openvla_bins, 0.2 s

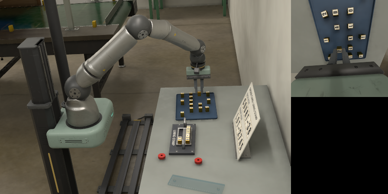R 260 -31 2001, 10 88 46, -99 5 12, 15. Base. Camera 977, -9 -88 -46

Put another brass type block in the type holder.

117 123 97 128 128 128 0 128 128 128
